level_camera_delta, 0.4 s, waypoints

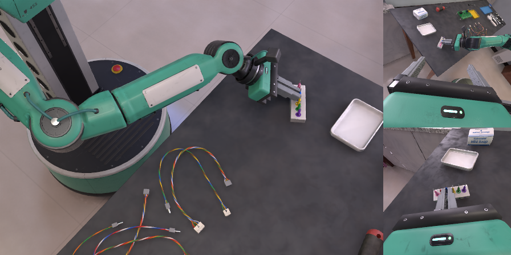R 194 814 555, 81 57 -10, -12 0 -99, 5. L 209 583 821, -10 62 -78, -97 -23 -6, 110. Camera 853, -5 87 50, 100 6 0

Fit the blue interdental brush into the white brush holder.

R500500500501500500515 L500500500500500500500
